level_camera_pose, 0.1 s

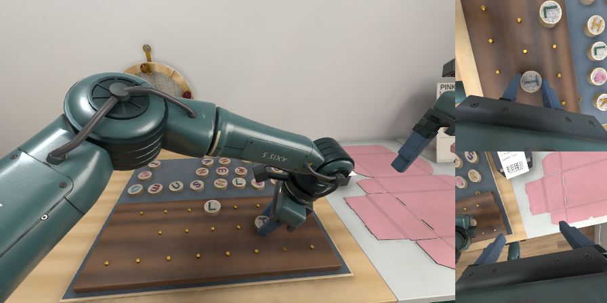R 358 184 260, 0 99 14, 100 -1 7, 110. L 88 367 276, -37 92 12, 31 0 95, 41. Base. Camera 412, 0 53 85, 100 0 0
R590546315500599514600499507110 L522592319463592512531500595041 B500500500

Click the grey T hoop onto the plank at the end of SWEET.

L522591319464592512532500595030
